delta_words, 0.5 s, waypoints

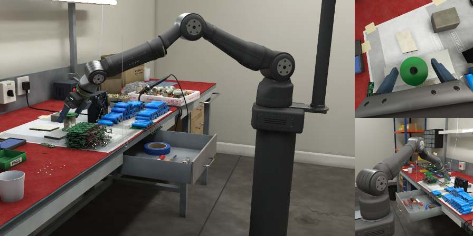R -416 393 1579, -53 82 23, 39 0 92, 88. Camera 568, 1 24 97, 100 -2 0

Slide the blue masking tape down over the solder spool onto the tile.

R right 75 up 37 tipaway 0 open 22
